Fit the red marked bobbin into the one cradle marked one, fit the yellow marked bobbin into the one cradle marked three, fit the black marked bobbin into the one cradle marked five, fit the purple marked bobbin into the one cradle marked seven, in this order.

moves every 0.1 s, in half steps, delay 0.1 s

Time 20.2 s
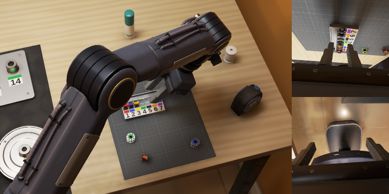C560 R531706285500600500535500406110e501632214 L507747398454588488525500403028e482663356

L516520501507500478500
L514520502505500479500
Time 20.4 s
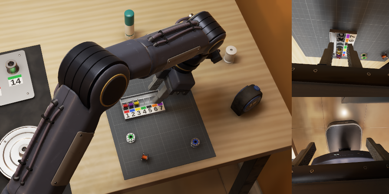C560 R531706285500600500535500406110e501632214 L508749398460591490526500403028e481662356

L510518500503500483500
L504512499
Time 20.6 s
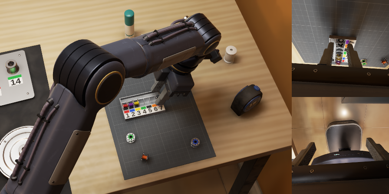C560 R531706285500600500535500406110e501632214 L510752399468594491526500403028e478660356

hold
L499500498
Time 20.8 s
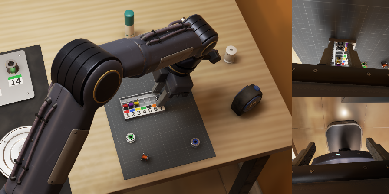C560 R531706285500600500535500406110e501632214 L511752399469595491526500403028e478661356

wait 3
L499498498502500499497
hold
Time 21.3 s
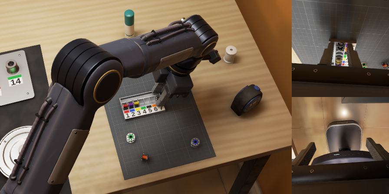C560 R531706285500600500535500406110e501632214 L510753399469595491526500403028e478661356

L498498497500500500500
L499498496500500500497
